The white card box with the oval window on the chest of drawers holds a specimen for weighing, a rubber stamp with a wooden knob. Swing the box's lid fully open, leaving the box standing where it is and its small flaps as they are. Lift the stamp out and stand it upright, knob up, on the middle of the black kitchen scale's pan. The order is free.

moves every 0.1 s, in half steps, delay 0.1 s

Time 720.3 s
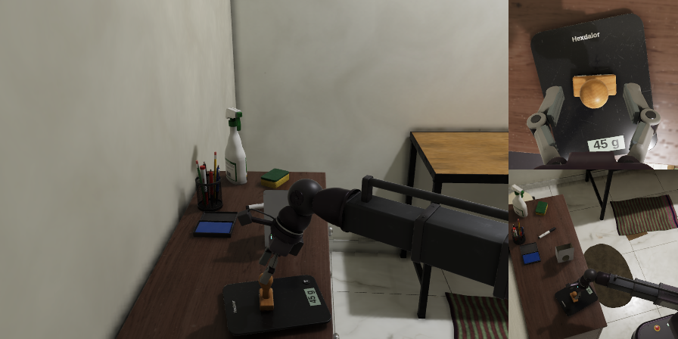C523 R498644460454589499498500600056e540600446

R500446502e502456500
R500446502e500456502
R500446500e500456500
R500454500e498456500
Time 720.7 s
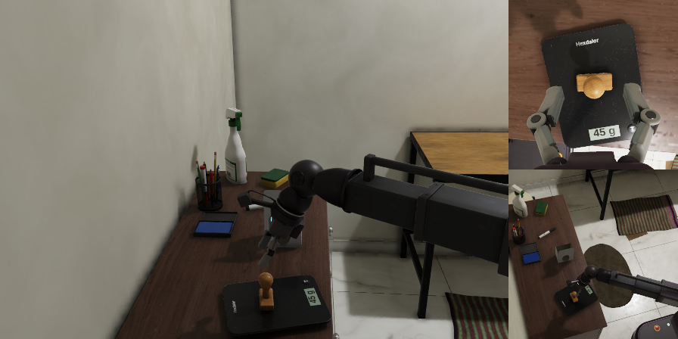C523 R498634461453588499498500600056e541590446

R500468500e494466500
hold
hold
hold
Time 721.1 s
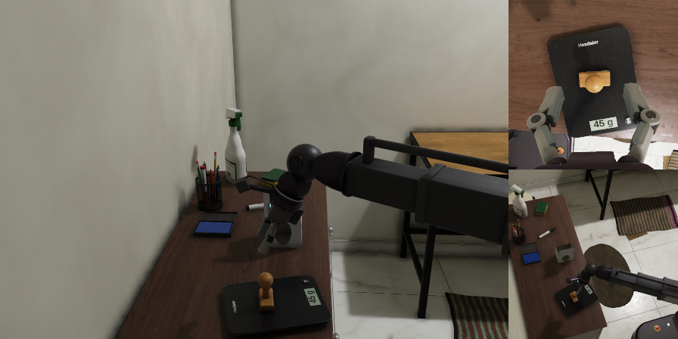C523 R498629461455589500498500600056e540585446

hold
hold
hold
hold
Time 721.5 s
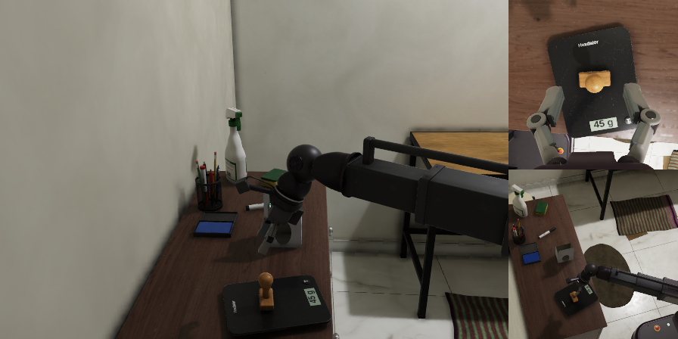C523 R498629461455589500498500600056e540586446

hold
hold
hold
hold
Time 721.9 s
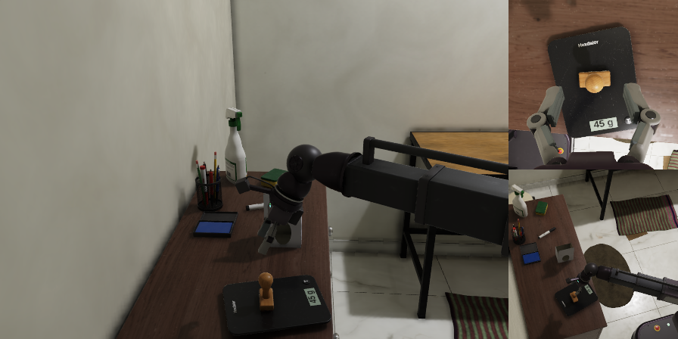C523 R498629461455589500498500600056e540586446

done
